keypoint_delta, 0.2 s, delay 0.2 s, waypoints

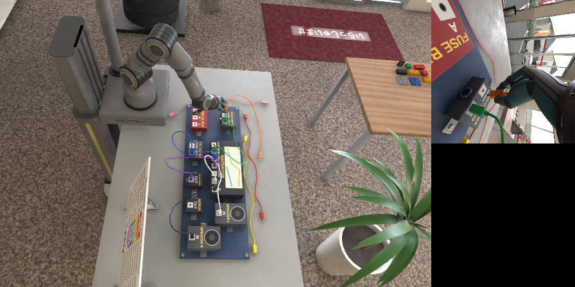R 163 1089 852, 61 79 -9, 16 -1 99, 2, tips 10 28 104, 17 48 106, 6 38 52. Base. Camera 1184, 9 85 52, 99 -11 0

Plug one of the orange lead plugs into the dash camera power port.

R500503500500501504499501495t504512496i499485494m500500500
